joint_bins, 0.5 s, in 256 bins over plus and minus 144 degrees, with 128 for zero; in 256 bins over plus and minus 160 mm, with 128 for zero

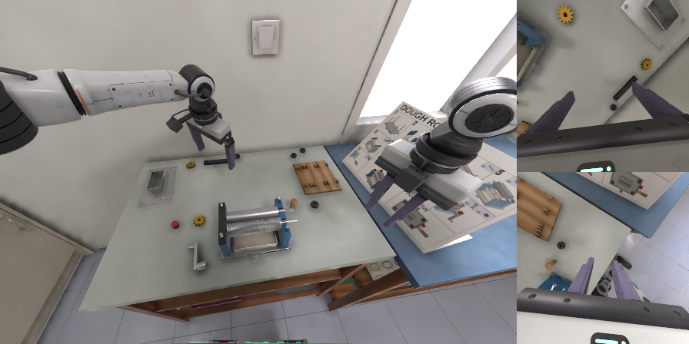R joints 101 69 -94 124 97 -93 116, 366 -289 177, 1 0 -100, -87 -49 -1, 40. L joints 101 22 -107 72 -87 75 16, 607 146 147, 20 4 -98, 54 83 15, 128. Torso joints 367. Base. Head 0 46. Camera 151 -1 537, 70 0 -72, 0 -100 0

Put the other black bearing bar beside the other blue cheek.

128 128 128 128 128 128 128 80 128 128 128 128 128 128 128 255 128 128 128 125 128 128
